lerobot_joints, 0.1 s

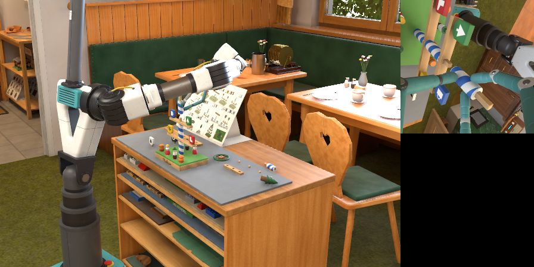R joints 117 34 -113 71 -33 107 62, 494 -94 1026, -64 30 -71, -64 29 71, 23, tips 0 -23 199, 14 4 197, -15 5 197. Torso joints 240. Base. Camera -987 -1655 1628, 68 66 -32, 70 -72 0
{"j1.pos": 117.1, "j2.pos": 33.9, "j3.pos": -113.2, "j4.pos": 71.1, "j5.pos": -32.5, "j6.pos": 106.7, "j7.pos": 61.6, "grip.pos": 13, "thumb_x.pos": 0.0, "thumb_y.pos": -23.4, "thumb_z.pos": 199.4, "index_x.pos": 14.2, "index_y.pos": 4.5, "index_z.pos": 196.9, "middle_x.pos": -15.0, "middle_y.pos": 4.9, "middle_z.pos": 197.2, "t1.pos": 239.6, "forward.pos": 0.0, "left.pos": 0.0, "turn_left.pos": 0.0}

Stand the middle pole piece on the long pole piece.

{"j1.pos": 116.9, "j2.pos": 33.1, "j3.pos": -113.3, "j4.pos": 70.5, "j5.pos": -32.9, "j6.pos": 107.4, "j7.pos": 60.7, "grip.pos": 5, "thumb_x.pos": 0.0, "thumb_y.pos": -23.9, "thumb_z.pos": 199.3, "index_x.pos": 0.4, "index_y.pos": 2.8, "index_z.pos": 193.0, "middle_x.pos": -1.1, "middle_y.pos": 3.0, "middle_z.pos": 193.2, "t1.pos": 239.6, "forward.pos": -0.1, "left.pos": 0.0, "turn_left.pos": 0.0}
